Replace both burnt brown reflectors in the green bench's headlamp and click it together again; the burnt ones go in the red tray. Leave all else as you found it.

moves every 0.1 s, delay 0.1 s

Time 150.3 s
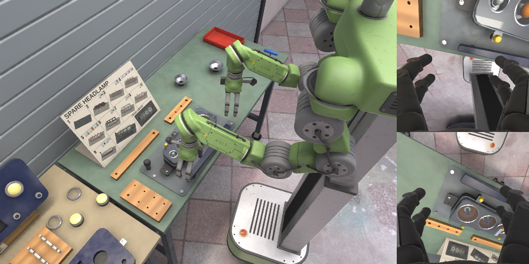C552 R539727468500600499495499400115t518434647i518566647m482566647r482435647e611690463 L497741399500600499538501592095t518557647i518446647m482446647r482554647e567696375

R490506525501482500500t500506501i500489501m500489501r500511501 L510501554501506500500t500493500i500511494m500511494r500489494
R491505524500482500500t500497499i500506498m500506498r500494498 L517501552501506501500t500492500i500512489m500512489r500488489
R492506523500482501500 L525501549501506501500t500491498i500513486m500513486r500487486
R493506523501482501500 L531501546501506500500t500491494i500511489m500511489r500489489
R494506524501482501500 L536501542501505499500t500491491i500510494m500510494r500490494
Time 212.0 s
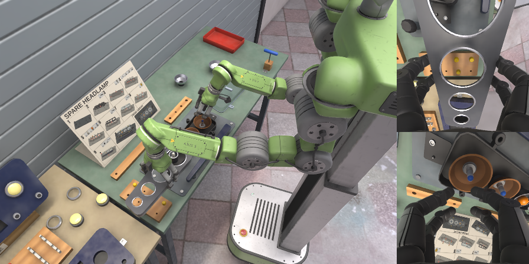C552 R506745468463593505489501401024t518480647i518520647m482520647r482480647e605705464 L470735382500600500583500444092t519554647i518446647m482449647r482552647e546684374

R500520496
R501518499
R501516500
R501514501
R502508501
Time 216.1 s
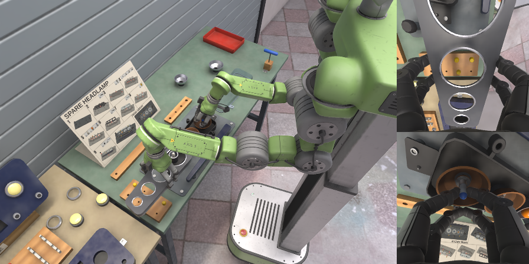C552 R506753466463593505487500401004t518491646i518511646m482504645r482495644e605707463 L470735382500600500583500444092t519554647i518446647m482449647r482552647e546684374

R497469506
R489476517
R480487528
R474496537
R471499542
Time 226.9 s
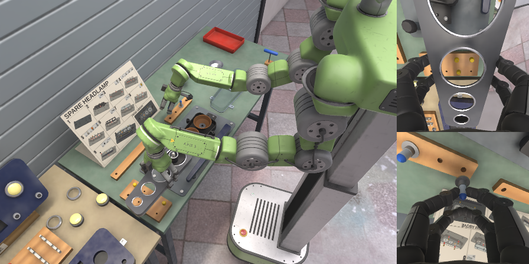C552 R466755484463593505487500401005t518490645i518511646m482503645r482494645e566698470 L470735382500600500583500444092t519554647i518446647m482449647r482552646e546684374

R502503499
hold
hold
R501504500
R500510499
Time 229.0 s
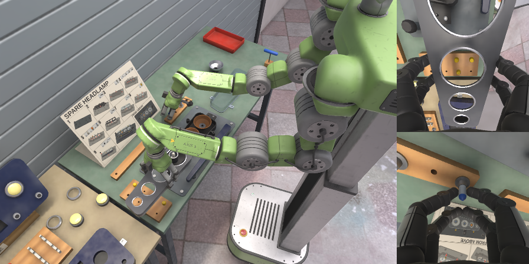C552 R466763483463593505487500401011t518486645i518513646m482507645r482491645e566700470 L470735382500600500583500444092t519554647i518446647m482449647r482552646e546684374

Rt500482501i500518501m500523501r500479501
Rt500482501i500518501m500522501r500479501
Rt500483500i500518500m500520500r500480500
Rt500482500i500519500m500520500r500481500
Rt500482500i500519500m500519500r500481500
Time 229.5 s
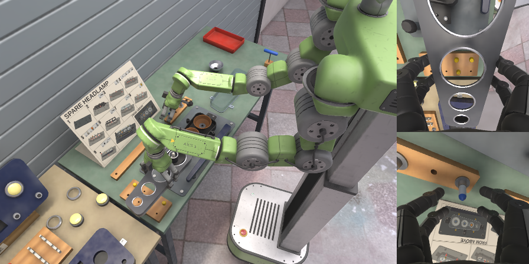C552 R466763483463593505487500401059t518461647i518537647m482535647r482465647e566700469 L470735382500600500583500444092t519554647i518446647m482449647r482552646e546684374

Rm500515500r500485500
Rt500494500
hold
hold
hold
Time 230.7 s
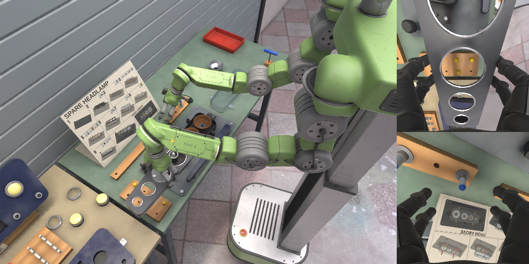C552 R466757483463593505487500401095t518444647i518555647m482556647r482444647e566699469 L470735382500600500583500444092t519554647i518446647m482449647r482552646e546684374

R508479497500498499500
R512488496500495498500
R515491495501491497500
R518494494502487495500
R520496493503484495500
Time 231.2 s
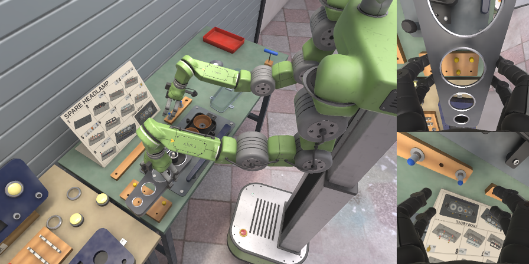C552 R472748481465594503497502400095t518444647i518555647m482556647r482444647e570699469 L470735382500600500583500444092t519554647i518446647m482449647r482552646e546684374

R521498492502483495500
R522499492502483494500
R521499493503483494500
R520500493503483494500
R518499493502484494500
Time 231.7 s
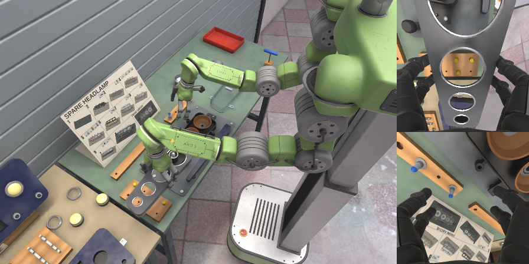C552 R483747476475597498529506404095t518444647i518555647m482556647r482444647e575699468 L470735382500600500583500444092t519554647i518446647m482449647r482552646e546684374

R518499493502484494500
R519500493503483494500
R519500492503483494500
R520499493503483494500
R520499493502483494500
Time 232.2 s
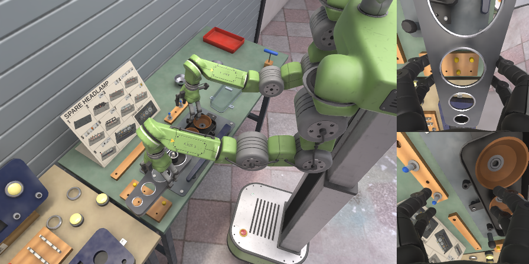C552 R494747472487599497560506420095t518444647i518555647m482556647r482444647e578697467 L470735382500600500583500444092t519554647i518446647m482449647r482552646e546684374

R521499492502483494500
R523500491503483494500
R523500491503484495500
R523500491502486495500
R520502493501490496500
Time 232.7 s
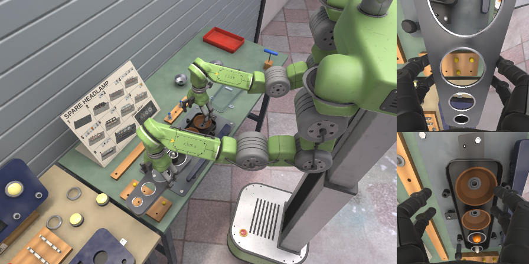C552 R506747467497600499581502442095t518444647i518555647m482556647r482444647e584696464 L470735382500600500583500444092t519554647i518446647m482449647r482552646e546684374

R514506495501494497500
R508512498
R503518499
R501519500
R501516500
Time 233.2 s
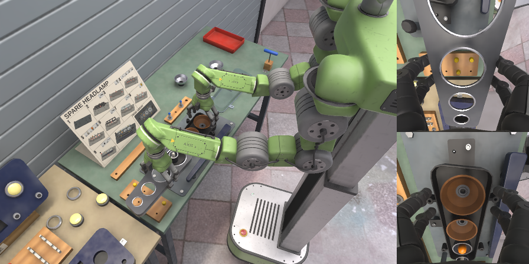C552 R509755465500600500584500446095t518444647i518555647m482556647r482444647e586699464 L470735382500600500583500444092t519554647i518446647m482449647r482552646e546684374

R502511500
R501505500
hold
hold
hold
Rt500508500i500496500m500495500r500505500
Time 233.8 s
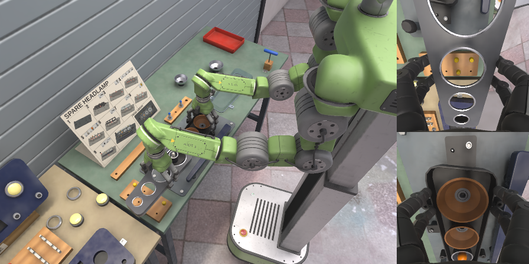C552 R509758465500600500584500446095t518444647i518555647m482556647r482444647e587700464 L470735382500600500583500444092t519554647i518446647m482449647r482552646e546684374

hold
Rt500506500m500495500r500505500
Rt500501500i500496500m500495500r500505500
Ri500496500m500495500r500505500
Ri500496500m500495500r500505500
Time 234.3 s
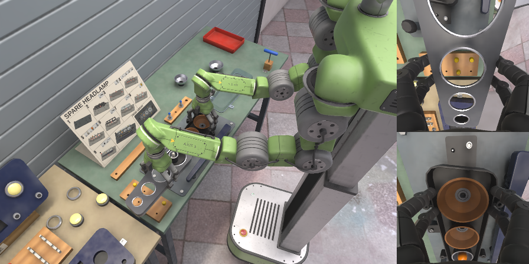C552 R509758466500600500584500446083t518451647i518550647m482549647r482451647e587700464 L470735382500600500583500444092t519554647i518446647m482449647r482552646e546684374

Rt500502500i500496500m500495500r500505500
Rt500503500i500496500m500495500r500505500
Rt500504500i500496500m500495500r500505500
Rt500503500i500496500m500495500r500505500
Rt500503500i500495500m500501500r500501500
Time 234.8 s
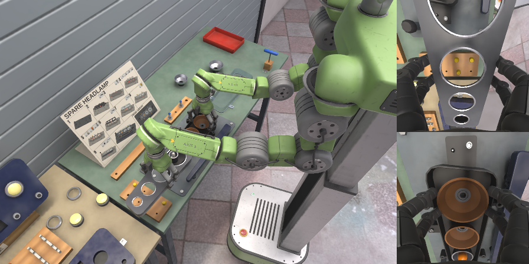C552 R509758466500600500584500446074t518454647i518545647m482543647r482456647e587700464 L470735382500600500583500444092t519554647i518446647m482449647r482552646e546684374

Rt500504500i500495500m500501500r500499500
Rt500505500i500500499
Rt500502500i500496500m500496500r500505500
Rt500509499i500485498m500485498r500515498
Rt500515498i500474496m500475496r500525496
R501495500t500518497i500472494m500473495r500527495
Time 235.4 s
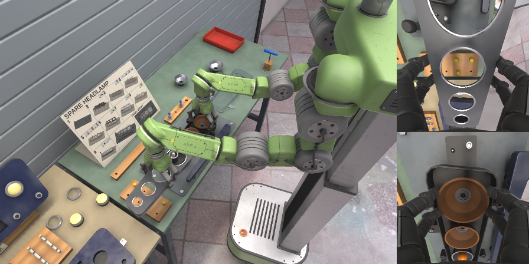C552 R509758466500600500584500446068t518458647i518542647m482542646r482458646e587700464 L470735382500600500583500444092t519554647i518446647m482449647r482552646e546684374

R501489500i500473495m500475496
R502480501i500474495
R502471501
R504470508
R509477519500503500500
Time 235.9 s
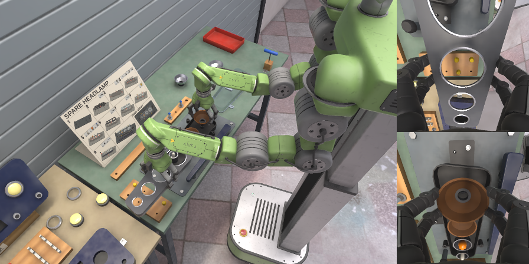C552 R510748466500600500584500446066t518459646i518540646m482541646r482459646e587697464 L470735382500600500583500444092t519554647i518446647m482449647r482552646e546684374

R515487533500506500500
R519494544500508500500
R522498550500510499500
R522500551500512499500
R522500551500513500500
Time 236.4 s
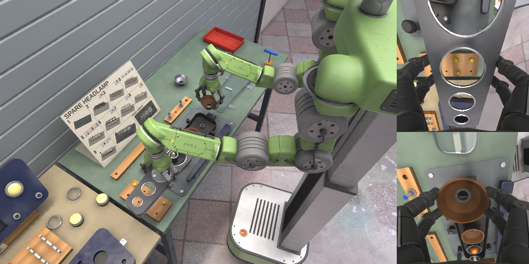C552 R518743487500600500576500435066t518459646i518540646m482541646r482459646e592695468 L470735382500600500583500444092t519554647i518446647m482449647r482552646e546684374

R522500551501515500500 L501499500
R522500550501515500500
R522500550501516499500
R522500551501516499500
R522500551501517500500
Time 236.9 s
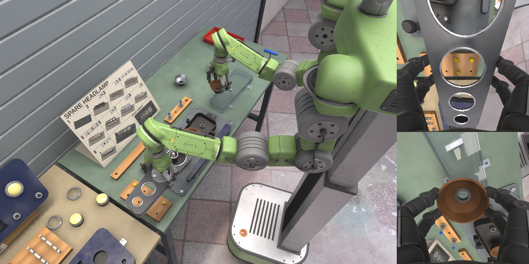C552 R530743514500600500555500417066t518459646i518540646m482541646r482459646e595695474 L470735382500600500583500444092t519554647i518446647m482449647r482552646e546684374

R522499551501517500500
R522499550500517500500
R521499550501516500500
R521499550501516499500
R522499550501516499500
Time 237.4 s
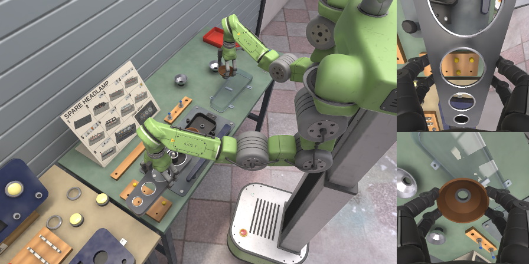C552 R542743541500600499527500404066t518459646i518540646m482541646r482459646e593695484 L470735382500600500583500444092t519554647i518446647m482449647r482552646e546684374

R522499550501515500500
R522499550501514500500
R521499550501513500500
R521499549501511500500
R520499547501509500500
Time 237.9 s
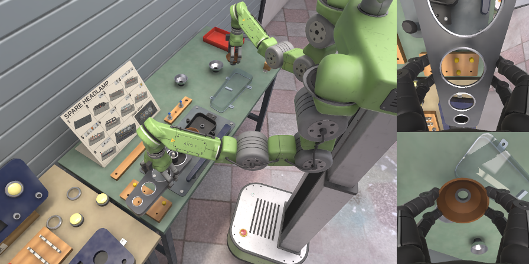C552 R553744569500600499501499400066t518459646i518540646m482541646r482459646e591691500 L470735382500600500583500444092t519554647i518446647m482449647r482552646e546684374

R517498539501507500500
R512498528501505500500
R507498515
R503498505501501500500
Re501488499
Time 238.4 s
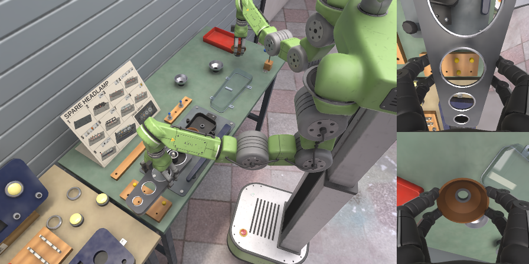C552 R560744585500600499491499400066t518459646i518540646m482541646r482459646e591686514 L470735382500600500583500444092t519554647i518446647m482449647r482552646e546684374

Re501488498
R500499498501500500500
R500499498
hold
hold
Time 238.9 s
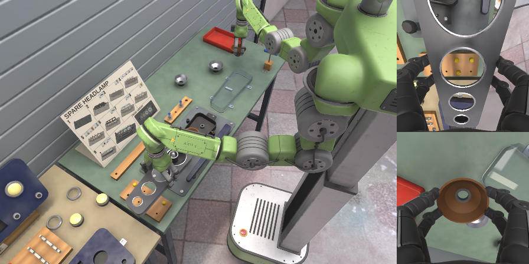C552 R560744585500600500491500400066t518459646i518540646m482541646r482459646e591684514 L470735382500600500583500444092t519554647i518446647m482449647r482552646e546684374

hold
hold
R500498497
Lt499468497i501548492r501457492
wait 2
B501497500
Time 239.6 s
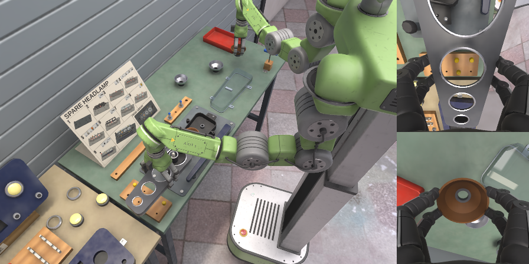C552 R560743584500600500491500400066t518459646i518540646m482541646r482459646e591684513 L470735382500600500583500444092t518554647i518447647m482449647r482552646e546684374

B505490500
B510478500
B515467500
B519457501
B522451501
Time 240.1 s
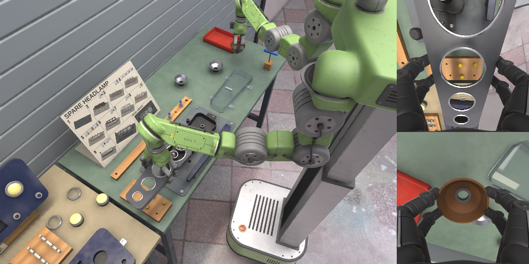C552 R559742591500600501491501400066t518459646i518540646m482541646r482459646e590684523 L469735389500600500583500444092t518554647i518447647m482449647r482552646e545684383

B523446500
B524446500
B523448501
B521452501
B518459500
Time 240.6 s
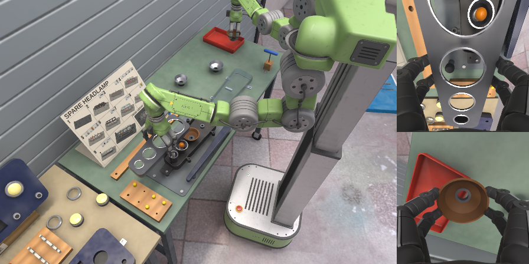C552 R556744624500600500491500400066t518459646i518540646m482541646r482459646e587684553 L467735422500600499583500444092t518554647i518447647m482449647r482552646e543684413

B514468500
B510479500
B504490500
hold
hold
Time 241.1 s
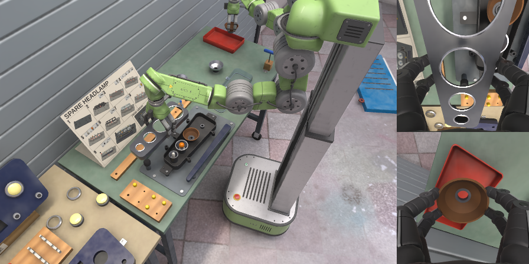C552 R554744641500600500491500400066t518459646i518540646m482541646r482459646e586684569 L465735439500600499583500444092t518554647i518447647m482449647r482552646e542684429

hold
hold
hold
hold
hold
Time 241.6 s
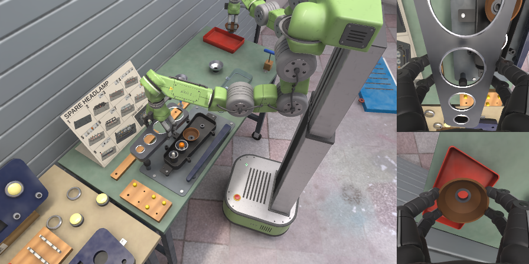C552 R555743639500600500491500400066t518459646i518540646m482541646r482459646e586684569 L465735437500600500583500444092t518554647i518447647m482449647r482552646e542684429

hold
hold
R502505496
R502516496
R503530495500501500500
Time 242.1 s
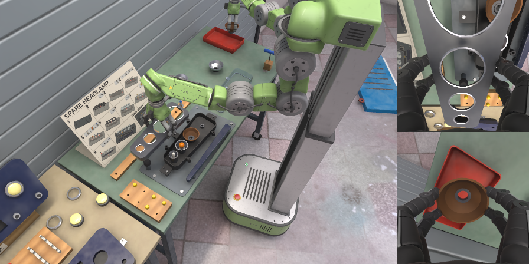C552 R555744639500600500491500400066t518459646i518540646m482541646r482459646e586685569 L466735437500600500583500444092t518554647i518447647m482449647r482552646e542684429

R503537495
R503534496
R502526497
R501518498
R501513498
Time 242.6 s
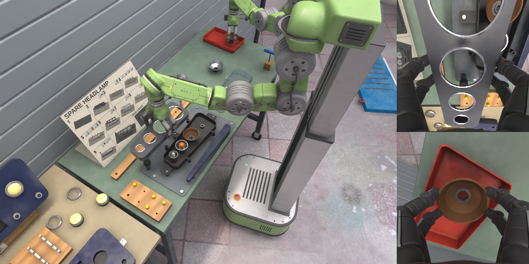C552 R556761638500600500490500400066t518459646i518540646m482541646r482459646e587691567 L465735438500600500583500444092t518554647i518447647m482449647r482552646e542684429

R501506499
R501501499
Rr501518496
Rt500518496i500481495m501481495r501516496
Rt500517496i500487497r501515497
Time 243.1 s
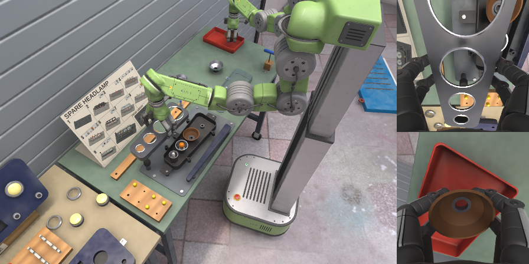C552 R556765638500600500490500400029t518473644i518518642m482522643r482479643e587692568 L465735437500600500583500444092t518554647i518447647m482449647r482552646e542684429

Rt500515497i500489498m501485497r501514497
Rt500510498i500491498r501513497
Rt500508498i500490497m501485497
Rm501485496
Rt499505498i500494498m501489497r501509498
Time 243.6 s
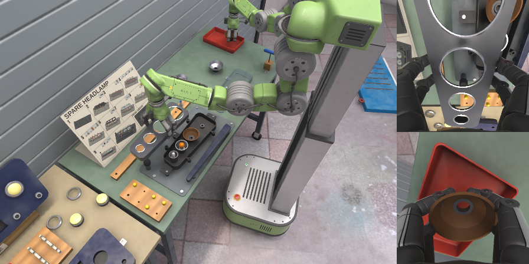C552 R556765638500600500490500400015t519482644i518513642m482519643r482483643e587692567 L465735437500600500583500444092t518554647i518447647m482449647r482552646e542684429

Rr501510498
Rr501510498
R501499499t500503499i500497499m500494499r500505499
Rt501500500i500500501m500500501r500501500
Ri500501500m500501500r500499500
Rt500499500i500501500m500501500
Rt500498500i500502500m500501500r500499500
